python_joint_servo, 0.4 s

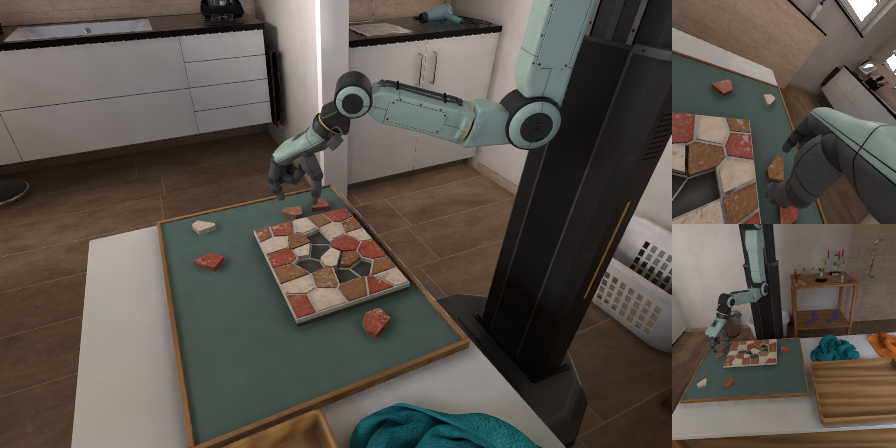R joints 23 -5 109 -8 -68 13, 505 -191 75, 0 0 -100, 81 -59 0, 36, tips 20 18 149, 20 94 150, 8 53 89, -14 49 79. Torso joints 693. Base. Camera 713 590 554, -30 -77 -57, -93 37 -1
arm.servo_j([0.405, -0.088, 1.903, -0.146, -1.187, 0.233])
arm.gripper.move(0.036)
arm.move_thumb(0.020, 0.018, 0.149)
arm.move_index(0.020, 0.094, 0.150)
arm.move_middle(0.008, 0.053, 0.089)
arm.move_ring(-0.014, 0.049, 0.079)
torso.move(0.693)
base.move(0.000, 0.000, 0.000)

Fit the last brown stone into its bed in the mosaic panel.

arm.servo_j([0.532, -0.051, 1.805, 0.075, -1.102, -0.117])
arm.gripper.move(0.032)
arm.move_thumb(0.020, 0.021, 0.148)
arm.move_index(0.020, 0.091, 0.150)
arm.move_middle(0.008, 0.052, 0.089)
base.move(0.000, 0.000, -0.001)
